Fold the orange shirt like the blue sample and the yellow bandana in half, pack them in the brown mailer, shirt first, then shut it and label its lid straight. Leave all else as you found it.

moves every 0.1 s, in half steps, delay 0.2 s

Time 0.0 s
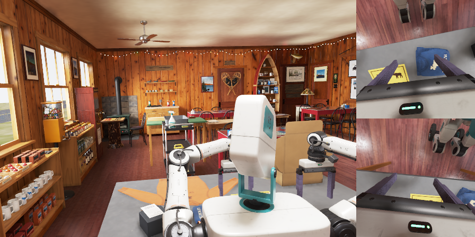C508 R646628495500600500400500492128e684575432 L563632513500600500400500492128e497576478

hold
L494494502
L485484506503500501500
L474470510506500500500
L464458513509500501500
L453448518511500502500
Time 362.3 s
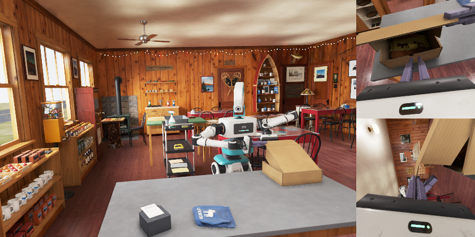C508 R664613688599500513497598519003e534610719 L686638699502564423400500497015e754574771

R500510500471500496505
R500512500473500495500
R500512500473500495505
R499512498473502495500
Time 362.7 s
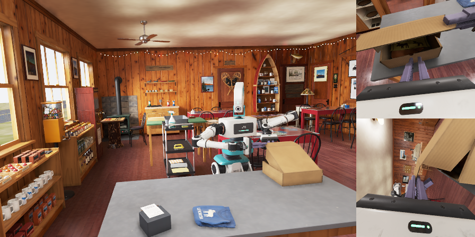C508 R664616688599500513500600499005e534613720 L686638699502564423400500497015e754574771

R501512497473502497505
R501510497471500498500
R501512497471500496505
R501512497473500495500
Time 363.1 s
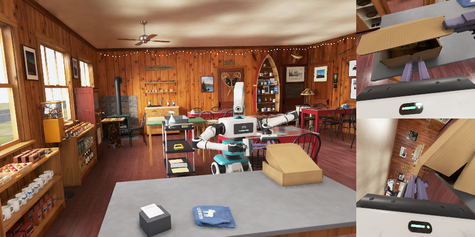C508 R664619688599500513502598480007e534616720 L686638699502564423400500497015e754574771

R500512496473500497500
R500510494473502497500
R502510493473502495505e504504499
R502510493473502495500e504504499
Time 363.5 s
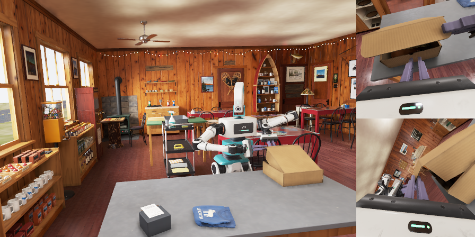C508 R664621687599500514505592461007e535619720 L686638699502564423400500497015e754574771

R502510493471502498500e504510500
R502510493471500498500
R502508493473500495500
R502508493473502495505
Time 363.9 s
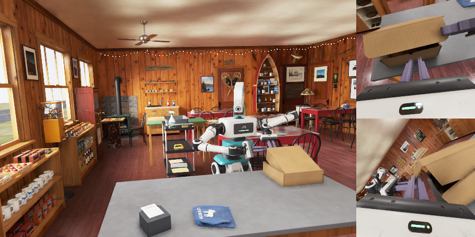C508 R665623686599500513507582443008e536620720 L686637699502564423400500497015e754574771

R501508491473502497500
R501508491473500497500
R501508491471500496500
R501508491471502496500
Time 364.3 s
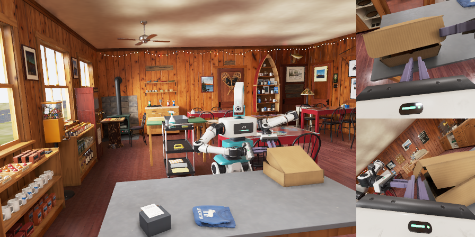C508 R665625684599500513510569428008e537623720 L686638699502564423400500497015e754574771

R501506491473502497500
R503504490476502498500
R501504491478500498500
R500504494484500497500
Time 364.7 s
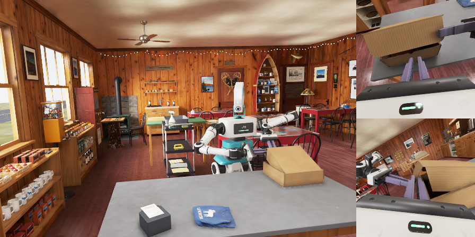C508 R665627682599500513511554416009e539626720 L686638699502564423400500497015e754574771

R500502496489502498500
hold
R502498499496500500500
R500500500
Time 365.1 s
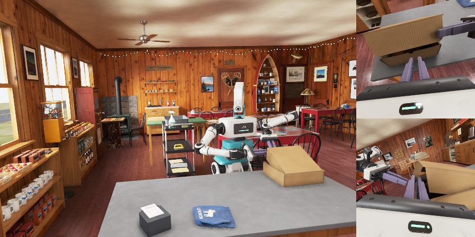C508 R665628681599500513512545411009e540628720 L686638699502564423400500497015e754574771

R500500500498500501500
hold
hold
hold
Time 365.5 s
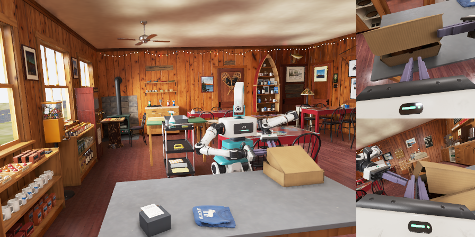C508 R665627681599500513512544411008e540628720 L686638699502564423400500497015e754574771

R500500500498500501490
hold
hold
hold
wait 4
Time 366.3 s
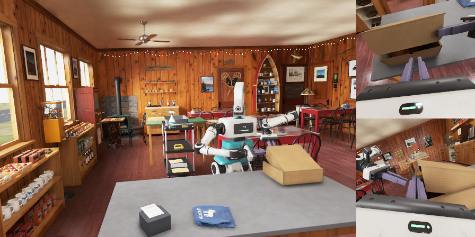C508 R665628681599500513511544411002e540627720 L686638699502564423400500497015e754574771

hold
hold
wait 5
L501490497502500499540
L505476496503498501540
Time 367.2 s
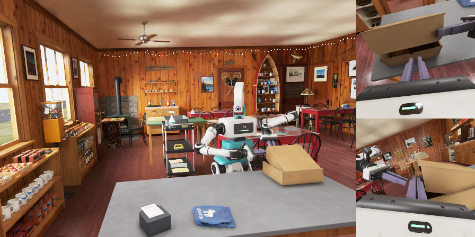C508 R665628681599500513511544411002e540627720 L686638699502564423400500497015e754574771

R500500500 L507460495504498500540e500474517
L508450493506498500540e497466520
R499500498 L509438490506498500540e498466522
L511432489506498500528e498468522
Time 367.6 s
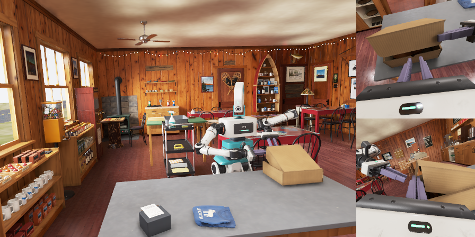C508 R665628681599500513511544411002e540628720 L687631698503566425400500496036e754571773

R501498497 L511430489507498502500e495470521
L510432488509498501500
R501500497 L513440472509496501500
L515454456509496501500
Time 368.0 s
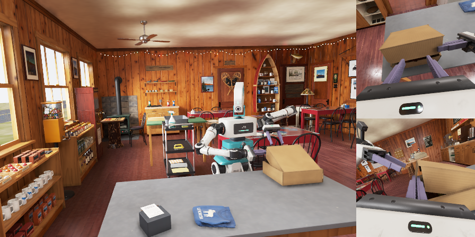C508 R665627680599500513511544411002e541627720 L689616696503570429400499495075e753564778

R501500497 L516474440508496499500
L517488432508494499500
R499500498 L516494430509494501500
R499500498 L516496430509494501500
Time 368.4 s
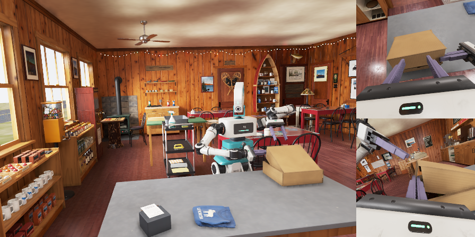C508 R665628680599500513511544411002e541628720 L692608685505575434400500492075e749561776

R501498497 L516500430506494500500
L516508430504496500500e464506462
L513522433504498500500
R499500498 L509532434
